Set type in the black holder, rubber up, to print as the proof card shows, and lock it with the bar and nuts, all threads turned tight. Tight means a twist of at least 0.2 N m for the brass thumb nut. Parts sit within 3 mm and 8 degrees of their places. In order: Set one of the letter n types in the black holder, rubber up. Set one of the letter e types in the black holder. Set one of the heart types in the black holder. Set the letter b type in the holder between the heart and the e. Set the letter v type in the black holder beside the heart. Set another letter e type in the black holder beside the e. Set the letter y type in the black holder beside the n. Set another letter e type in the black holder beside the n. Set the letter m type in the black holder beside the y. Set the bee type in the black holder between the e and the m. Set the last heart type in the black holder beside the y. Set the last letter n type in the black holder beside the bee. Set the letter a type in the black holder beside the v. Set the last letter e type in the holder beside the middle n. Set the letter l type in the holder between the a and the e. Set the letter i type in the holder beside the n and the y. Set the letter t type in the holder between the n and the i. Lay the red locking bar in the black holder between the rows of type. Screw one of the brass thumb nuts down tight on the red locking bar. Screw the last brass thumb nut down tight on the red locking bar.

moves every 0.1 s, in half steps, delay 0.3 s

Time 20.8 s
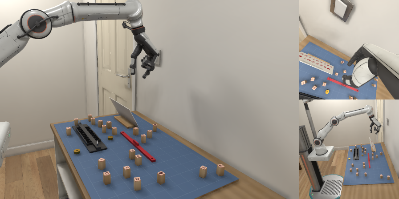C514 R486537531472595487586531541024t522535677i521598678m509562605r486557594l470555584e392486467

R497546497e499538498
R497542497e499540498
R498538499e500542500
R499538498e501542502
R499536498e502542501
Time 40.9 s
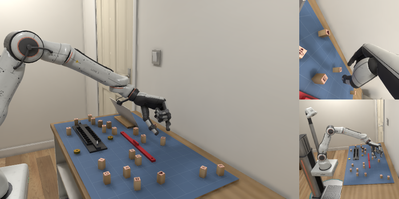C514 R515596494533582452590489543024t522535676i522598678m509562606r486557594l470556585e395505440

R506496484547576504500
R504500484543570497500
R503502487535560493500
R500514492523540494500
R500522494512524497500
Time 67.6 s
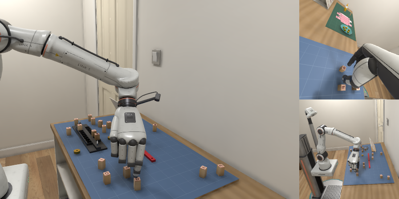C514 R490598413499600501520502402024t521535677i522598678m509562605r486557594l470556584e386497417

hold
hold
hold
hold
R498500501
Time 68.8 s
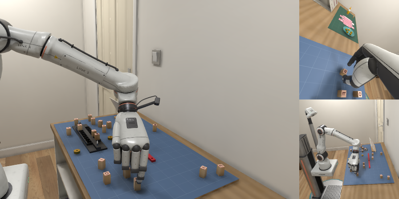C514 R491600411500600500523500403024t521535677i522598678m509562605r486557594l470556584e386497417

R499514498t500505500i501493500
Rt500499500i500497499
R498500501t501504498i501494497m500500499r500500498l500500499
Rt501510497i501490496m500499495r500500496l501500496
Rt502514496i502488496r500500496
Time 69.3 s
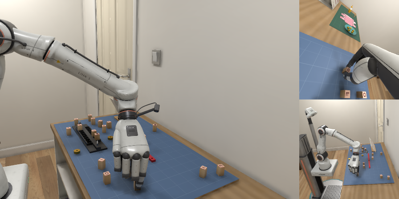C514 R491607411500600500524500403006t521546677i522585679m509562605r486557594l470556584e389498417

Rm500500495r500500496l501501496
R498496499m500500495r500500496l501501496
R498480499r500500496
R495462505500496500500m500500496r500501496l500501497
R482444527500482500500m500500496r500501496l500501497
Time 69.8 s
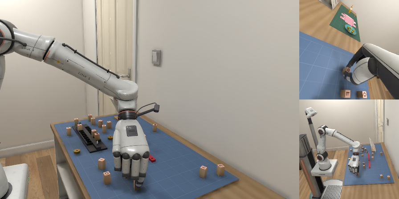C514 R491607411500600500524500403004t521547676i522583678m509562600r486557589l470556580e389498417

R465440555502466499500
R448454578502452499500m500500496r499501496l500501497
R440474593502444501500m500500496
R437488599502440501500
R437494599502440501500m500501497r500502498l500501499
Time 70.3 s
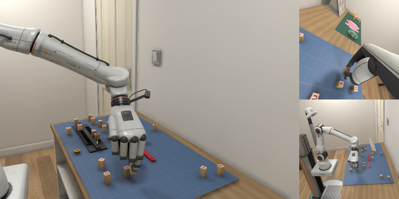C514 R486595420500600501541500409004t521547676i523583678m509562594r486558583l470558575e379495416

R436498600503438503500
R436500600503438503500
R436500602503438503500m500501499r499502499
R436500602505438505500
R436500600505438505500
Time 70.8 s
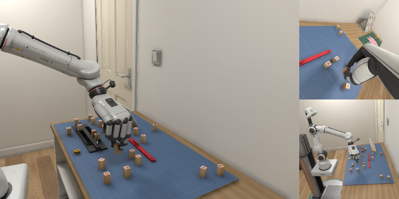C514 R469593447499600500584501446005t521547676i523583678m509563589r486560580l469559573e359494408

R437500599505440503500
R436500602503438503500
R436500602503438505500
R441500596503442505500
R446500587503448505500
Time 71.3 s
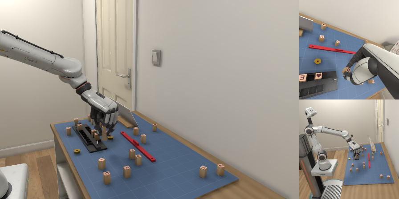C514 R451593475498600498600502502005t521547676i523583678m510564589r485561580l469560573e352495400

R461506564505460503500
R475510540505474503500
R488508518
hold
R502500499502500501500
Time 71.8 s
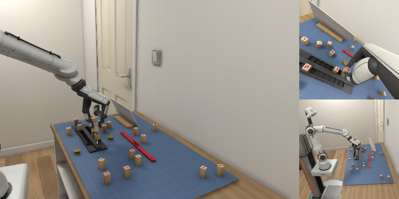C514 R437594498497600496588504547005t521547676i523583678m510564589r485561580l469560573e355494400

hold
hold
R499512496502500499500
R499524496503500497500
R499530496
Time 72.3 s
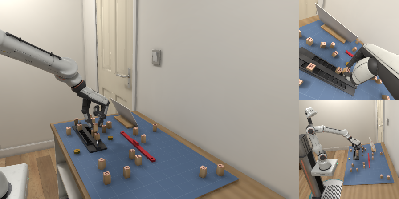C514 R437594499496600497587505550005t521547676i522583678m510564589r485561580l469560573e356494401

R499530498501500498500
R499524498
R499518498
R499514498
R499512498
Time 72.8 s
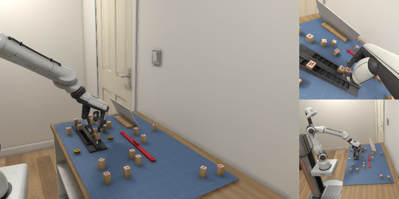C514 R437601499498600499587503550005t521547676i522583678m510564589r485561580l469560573e357494402

R501506498
hold
R499500498
hold
Rt501509498i501491498
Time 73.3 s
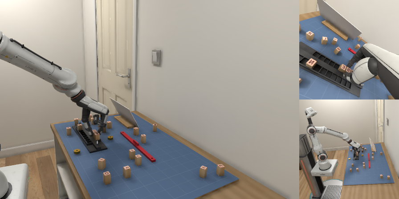C514 R437604499498600499587502550005t521547676i522583678m510564589r485561580l469560573e358494404

R500500500t500503499i500497499
Rt500499500i500501500
Rt500498500
R499500498t500498500i500502500
Rt501498500i500502500
Rt500497500i499503500
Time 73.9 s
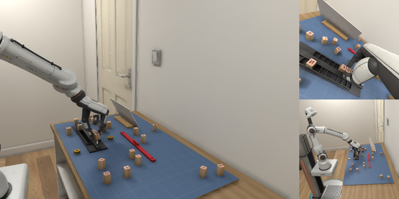C514 R437605499498600499587502550008t521546676i522584678m510564589r485561580l469560573e358494404

Rt500499500i499504500m500499503r500499502l500499502
R501492498t500498500i499505500r500500505l500500504
R503472497t500493500i500509500m500498510r500497508l500498505
R516458490500498500500t500492500i500509500m499499506r500499504l501497508
R548460471500496500500t500494500m499499510r501496506
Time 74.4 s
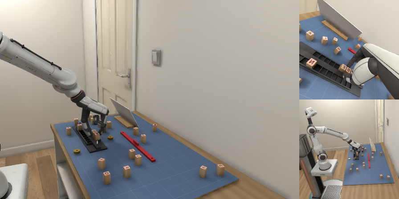C514 R436605499498600499587502550012t521543676i522588678m510563590r485561581l468559574e358494404

R577470455500492500500m499500507r500498507l501500504
R591486445500490500500m500500507l501500502
R596496441500490500500r500500503l501500502
R597500443499490498500r500501501
R596500441501492498500l501499501
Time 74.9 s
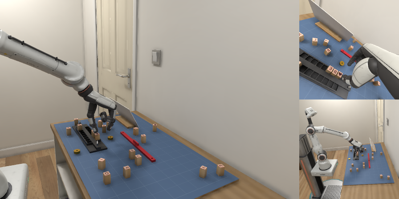C514 R449596492498600499584502554024t521535676i522599678m509561602r486556592l469556582e355494403

R598498439501492498500m500500501
R601498438499490496500
R605500437499488496500
R605500435499490498500
R605500435499490498500
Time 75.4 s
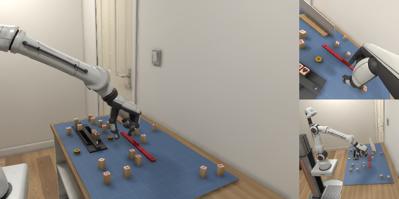C514 R476596476498600500579502561024t521535676i522599678m509561605r486557594l470555584e365493411

R603500437501490496500
R605500437501490496500
R605498437499490498500
R605498437499490498500
R605498437501490498500
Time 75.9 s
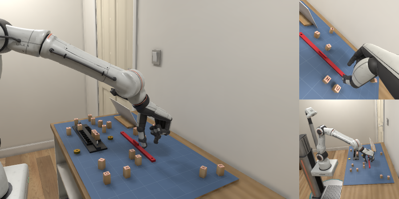C514 R505596458499600500572501569024t521535676i522599678m509561605r486557594l470555584e387497415

R605498437501490498500
R601500438501490498500
R590502443501492498500
R580504452499494496500
R556514469499496496500
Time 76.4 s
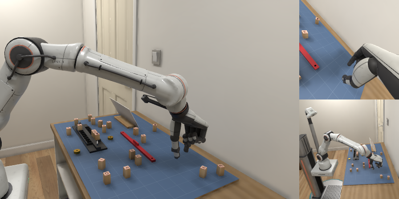C514 R534596441499600500564501577024t521535676i522599678m509561605r486557594l470555584e414510411

R530520482
R513512493501500498500
hold
R499496502499500498500
hold
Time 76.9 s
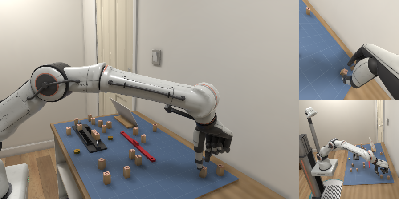C514 R550600431499600501561500580024t521535676i522599678m509561605r486557594l470555584e432527406

R498502501t500503500i499496500
R498512501t500509500i500490500
R498522501t500511500i500487500
R496528501500498500500t500511500i501486500
R496526501t500510500i500493500
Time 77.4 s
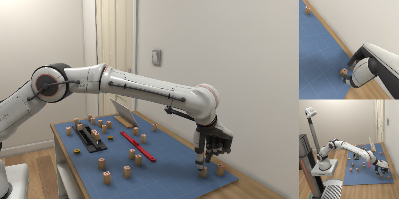C514 R551601431500600501561500580022t521536676i521597678m509561605r486557594l470555584e432527406

R498514501t500503500i501494500
Rt500501499i501495498m500500499
Rt501505497i502490496m500500496r500500497l500501498
Rt501512496i502487495m500499495r500500496l501500496
Rt502513496m500500495r500500496l501501496
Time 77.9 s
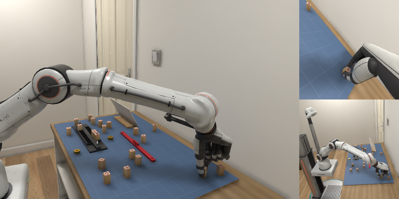C514 R551606431500600501560500580005t521547677i522585679m509562605r486557594l470555584e433528406

Ri501490497m500500495r500500496l501501496
Rm500500495r500500496l501501496
Rm500500496r500501496
Rm500500496r500501496l500501497
R496496501m500500496r500501496l500501497
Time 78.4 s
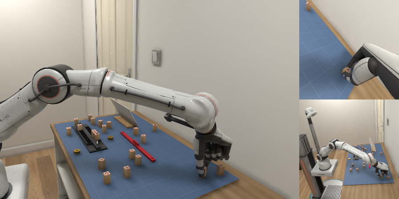C514 R551606431500600501560500580005t521546676i522582678m509562599r486557588l470557579e433528406

hold
Rm500500496r499501496l500501497
hold
Rm500501497r499502498
R498486501
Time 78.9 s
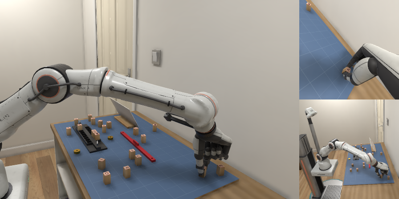C514 R550606432500600501560500580004t521547676i522583678m509562593r486558583l470558575e433528406

R496468501m500502498r500502499
R477450508499494498500
R450440522499486498500
R422446535500478500500
R402466545500472500500
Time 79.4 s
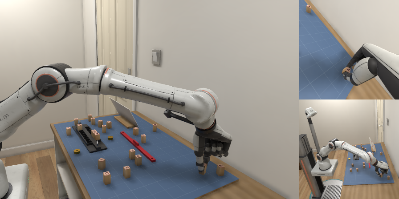C514 R550602432500600501559499580005t521547676i522583678m510564589r486560580l469559573e432527406

R391484550501470502500
R387492551501470502500
R387496551501468504500
R389498550501468504500
R387500551499468504500
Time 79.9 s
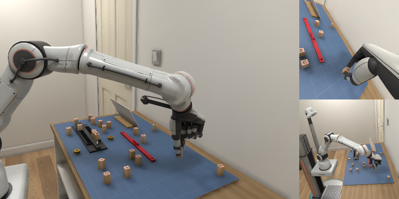C514 R526593443502600501539499592006t521547676i522583678m510564589r486560580l469559573e417512409

R387500551499470504500
R387500551501468504500
R389500548501468504500
R389498548501468504500
R387498551501468504500
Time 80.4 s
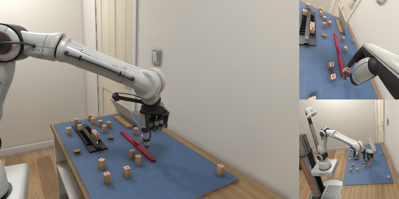C514 R496593457502600501512499599006t521547676i522583678m510564589r486560580l469559573e399501413

R389498550501470504500
R387500551501470504500
R389500550501468504500
R389500548501468504500
R393500547501470504500
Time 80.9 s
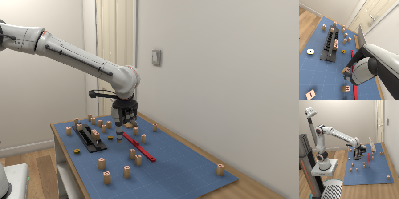C514 R466592471502600501482499598006t521547676i522583678m510564589r486560580l469559573e383496415

R398498544501472504500
R419502536501478504500
R444508523501484502500
R470508512
R489502505503496503500
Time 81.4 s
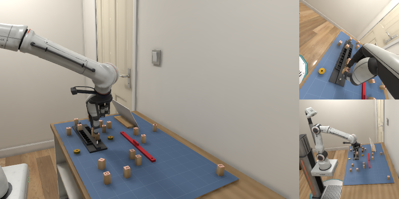C514 R438593484501600501456499590006t522547676i522583678m510564589r486560580l469559573e370494414

R498498501
hold
hold
hold
hold
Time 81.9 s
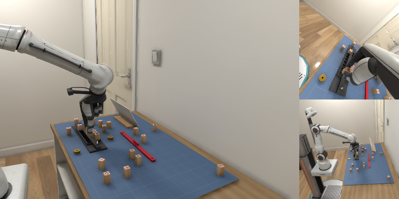C514 R432594487500600502451498587006t522547676i522583678m510564589r486560580l469559573e369494413

R501500498
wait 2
R499502498
R499512498502502499500
R499524498504502499500
R499530498
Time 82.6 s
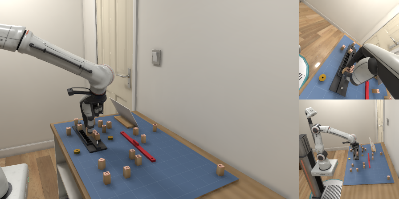C514 R432594486499600502451498587006t522547676i522583678m510564589r486560580l469559573e369494414

R499530498
R499524498
R499518498
R499514498
R499512498
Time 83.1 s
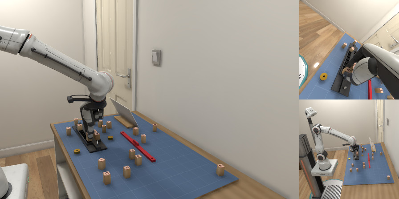C514 R432601487500600504451497587006t522547676i522583678m510564589r486560580l469559573e371494414

R499508498
hold
hold
hold
Rt501506499i501494499
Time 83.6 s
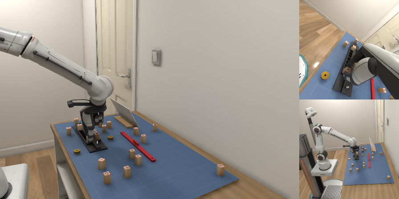C514 R432605486500600504451497587006t522547676i522583678m510564589r486560580l469559573e372494415

R499500498t499500500i500499500
Rt500499500i500501500
Rt500498500i500501500
Rt501498500i500502500
Rt500497500i499503500
Ri499503499
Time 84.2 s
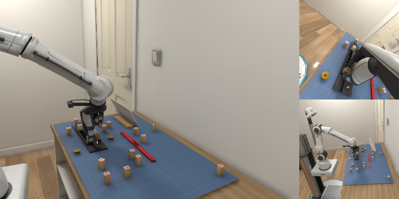C514 R432605486500600504451497587008t521545676i522584678m510564589r486560580l469559573e372494415

R500494500i499504500m500500503r500499502l500499502
R500476500t500493500i499509500m500495506r500498506l500498505
R511460495500506500500t500492500i499510500m499499508r500498505
R545458482499518498500t500494501i500508500m499499511r500498509l501498507
R579466469498530501500t500498500l501499506
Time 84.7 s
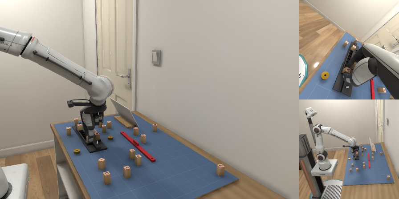C514 R432604486500600504451497587013t521542676i522589678m510564590r486559581l469558574e372494415

R601482461498538501500m500500507r500499506l501499506
R609496459500542500500r500500503l501500503
R612500456500544500500m500500503r500500502l501500502
R612500456499542498500r500500502
R611500458497542497500l500500501
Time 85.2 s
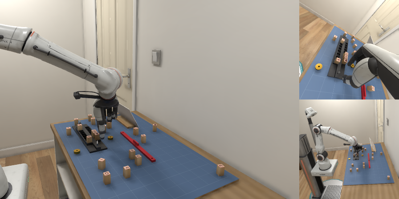C514 R451596480500600503474497597024t521535676i522599678m509562603r486557592l470556583e373494414

R613500458497544497500
R611500458499544496500
R611500458499542496500
R611498458499542496500
R615498457499544496500
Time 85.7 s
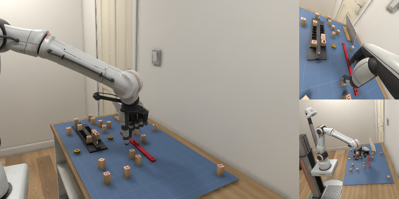C514 R482596468499600502515498599023t521535676i522599678m509561605r486557594l470556585e386497415

R613500458499544496500
R611500458499542496500
R613498458499544496500
R613498458497544497500
R611498460497542495500
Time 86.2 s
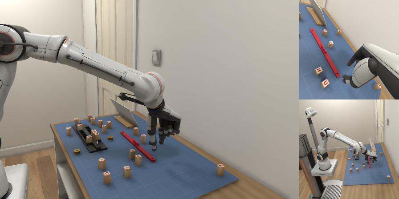C514 R513596456499600502553499585023t521535676i522599678m509561605r486557594l470556585e400502414

R611498460498544494500
R613498458499544496500
R611500458499542496500
R606502462498540494500
R591508470498536494500
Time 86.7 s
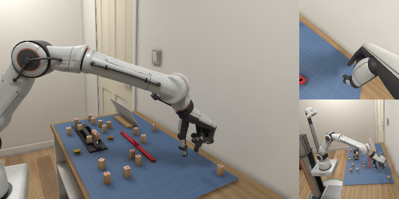C514 R544596444499600501583501556023t521535676i522599678m509561605r486557594l470556585e417512413

R561516480499524496500
R533522491499512496500
R514512496
R502502501
hold
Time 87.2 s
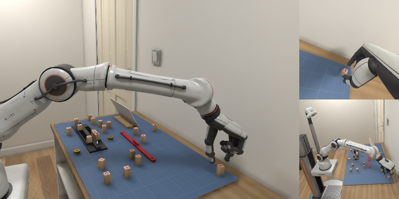C514 R567599435499600501596501529023t521535676i522599678m509561605r486557594l470556585e433529413

hold
hold
hold
R498496501
R496496501
hold
